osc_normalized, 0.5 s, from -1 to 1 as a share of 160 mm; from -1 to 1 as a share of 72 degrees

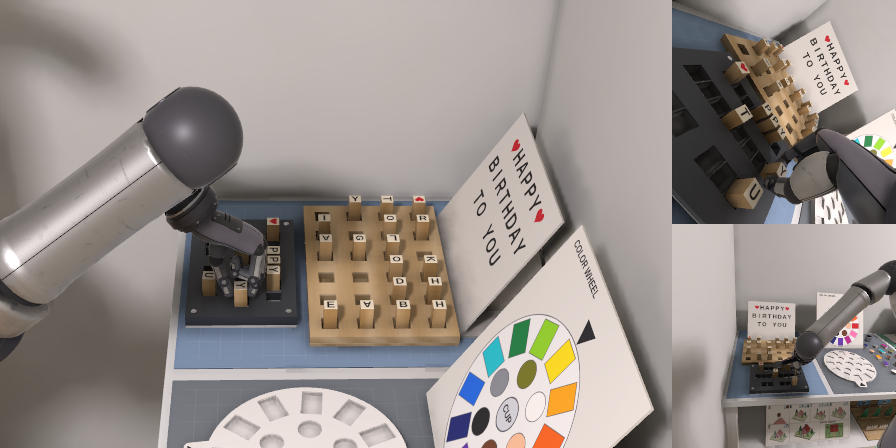R 422 -120 38, -8 -15 -99, 80 -60 2, 6, tips 13 26 105, 13 52 106, 6 37 56, -8 35 50. Base. Camera -194 -986 927, 53 60 -60, 77 -64 4

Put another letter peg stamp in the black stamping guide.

[0.008, 0.002, 0.194, 0.000, 0.000, 0.000, 0.72, -0.001, -0.017, 0.001, 0.000, 0.029, 0.001, 0.001, -0.006, 0.018, 0.000, -0.006, 0.019, 0.000, 0.000, 0.000]
